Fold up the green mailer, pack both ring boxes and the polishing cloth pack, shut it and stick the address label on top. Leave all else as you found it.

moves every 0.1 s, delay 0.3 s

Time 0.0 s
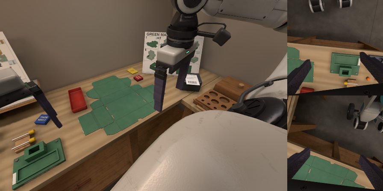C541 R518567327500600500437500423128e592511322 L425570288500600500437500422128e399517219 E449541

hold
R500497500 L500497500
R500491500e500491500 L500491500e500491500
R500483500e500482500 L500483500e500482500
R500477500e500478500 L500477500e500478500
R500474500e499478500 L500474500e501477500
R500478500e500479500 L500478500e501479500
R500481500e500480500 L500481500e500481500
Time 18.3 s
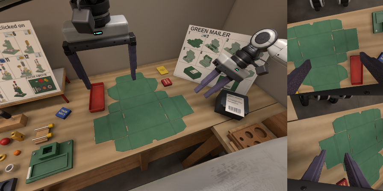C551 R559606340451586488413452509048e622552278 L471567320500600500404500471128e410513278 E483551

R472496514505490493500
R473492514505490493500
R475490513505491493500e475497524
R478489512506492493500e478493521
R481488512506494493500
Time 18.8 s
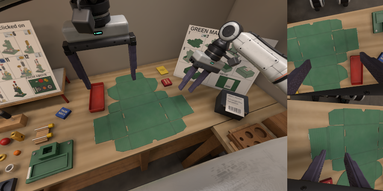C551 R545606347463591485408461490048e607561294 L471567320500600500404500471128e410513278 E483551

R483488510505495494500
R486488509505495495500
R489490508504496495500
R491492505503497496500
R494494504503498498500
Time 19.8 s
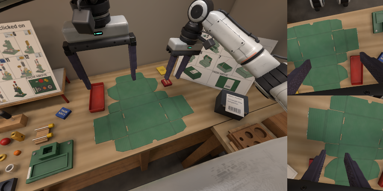C551 R529596356483598494407482468048e588557309 L471567320500600500404500471128e410513278 E483551

R496520510501500497500e496495504 L484540518500499498460
R496524512501500497500e493501503 L480549522501499498460
R496524511501500498500e492505502 L480549523501499499460
R498525507501500498500 L481549523501499499474
R499526505501500497500 L482549522501499498500
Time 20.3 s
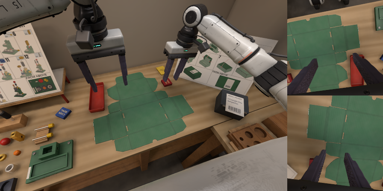C551 R528602359486599495406485468048e587555310 L467579325502600500404502470081e408519278 E483551

R499527502501500497500 L484550519501499498500
R500527501502500498500 L487553515502499499500
R500526500502500498500 L493555508502499499500
R500524500501500498500 L498552503501499498500
R500515500 L500532501
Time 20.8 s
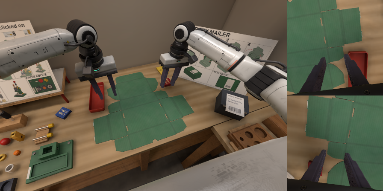C551 R527616362491600496406490467048e584559311 L457607337505600501405505469048e406534278 E483551

R500505500500500499500
hold
R500499500
R500502500 L500503500
R499515500 L500515500500499500500
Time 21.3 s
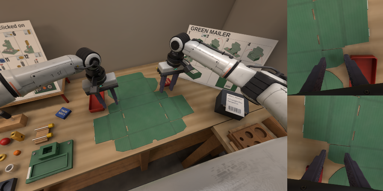C551 R526624362494600497406493467048e582563310 L456624338507600502406507468048e407545278 E483551

R498527501 L499527499
R498527501 L499527500
R499519500 L499519500
R500509500 L500509500
hold
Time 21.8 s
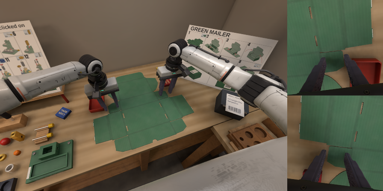C551 R526632363494600497406493467048e581565309 L455632338507600502406507467048e407548277 E483551

hold
R499503499 L502503500
R496503498 L504503501
R493503497 L507503502
R491502496 L509502503
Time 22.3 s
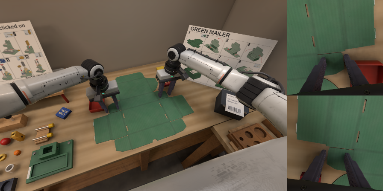C551 R526635363494600498406494467048e580567309 L455635338506600502406507467048e408550278 E483551

R492498497 L509498503
R494494497 L507493502
R492486497 L508486502
R490481496 L510481502
R486479495499500504500 L514478504502500496500
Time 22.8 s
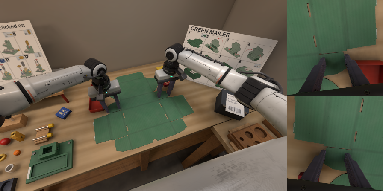C551 R525635362495600498405495468050e579567309 L456635339505600501406505467050e411550278 E483551

R482478494498500507500 L519476506502500493500
R477479492497499510500e502494502 L523478507503500490500
R474483491496499512500 L526482508504501488500
R472489490495499513500 L528489509505501486500
R471496490495499514500 L528495509505500486500
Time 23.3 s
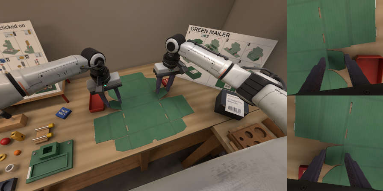C551 R522625361492600498405492469050e580564310 L460625340508600503406508467050e410545279 E483551

R472503490495499513500 L527503509504500488500
R475510491496500511500 L526510509503500490500
R480521493497500507500 L520521507502500493500
R487530496498500503500 L513530505501500496500
R491527497 L508526503
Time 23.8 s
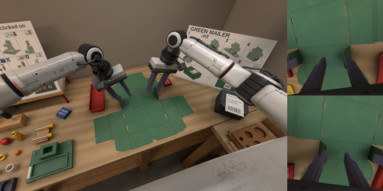C551 R508618357471595491410470469047e579565310 L473618345529595510410531469047e408547279 E483551

R498521499 L502521500
R501513500 L500513500
R502503501 L498503500
R511489504502500497500 L489489497499500504500
R521477507503500493500 L479477493497500508500
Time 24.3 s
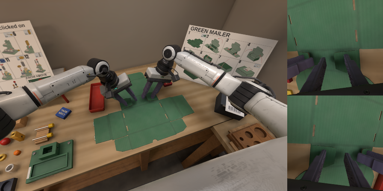C551 R501630354465593488412463470047e576571308 L480630347535593512412538470047e413555278 E483551

R530469510504500489500 L470469489496500511500
R536468510504500487500 L465468485495500513500
R538478499503500489500 L471478475496500510500
R538492486502500493500 L479491465497500506500
R539503483501500496500 L479502463498500504500
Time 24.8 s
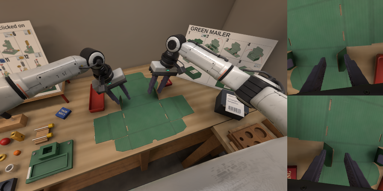C551 R512620358477597493408476468048e579566309 L469620343523597508408524468048e409548278 E483551

R540509486500500497500 L477508465498500504500
R540511489500500496500e530494483 L476513465498500504500e475498482
R540512489501500496500 L475513466498500503500
R540512489501500496500 L475512466498500503500
R537512490501500496500 L477512468498501504500
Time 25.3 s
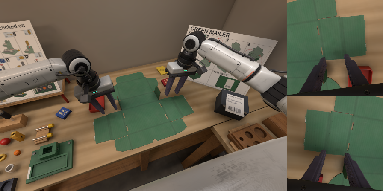C551 R531618352487599496406486468048e594563304 L457618326513599505407514467048e395542271 E483551

R523507494 L486507481
R508502498
hold
hold
hold
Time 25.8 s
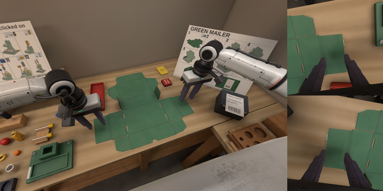C551 R551624347493600498405493468048e608559294 L445624310507600503406508468048e384543261 E483551

L500500500
R501509500 L498509500
R504524501 L495524500
R505530501 L495530500
R503524500 L498524501
R500514499 L501514501
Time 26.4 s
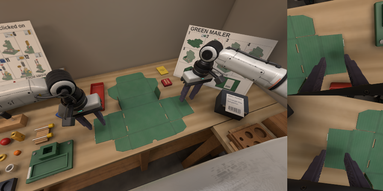C551 R551624347494600498405493468048e608559294 L445624310507600503406507468048e384543261 E483551

R497506499 L503505501
R494503498 L506503502
R489503497 L511503503
R488500496 L513500504
R491496497499500502500 L510496503
